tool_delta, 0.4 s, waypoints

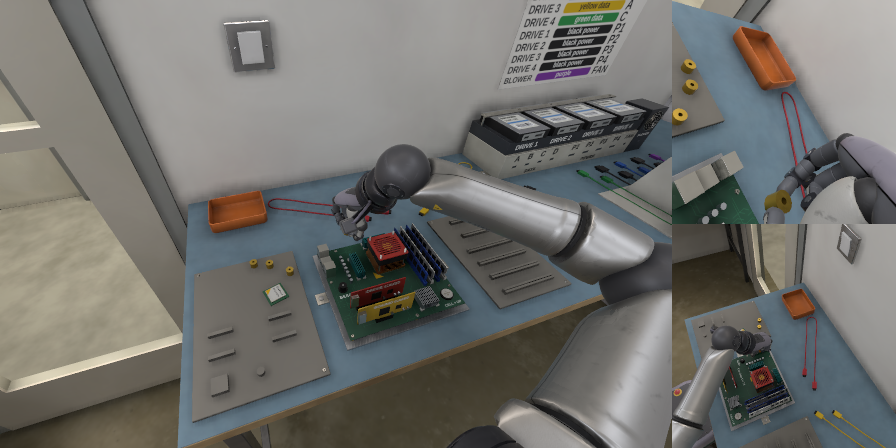R 21 386 405, 1 100 0, -56 1 83, 4, tips 14 26 90, 15 49 91, 6 38 53, -8 37 47. Base. Head -30 42. Camera 476, 0 67 74, 100 0 0

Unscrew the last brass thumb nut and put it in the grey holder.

R664544508499501511496t500504498i501494496m500500500r500500500 B500500500 E499500
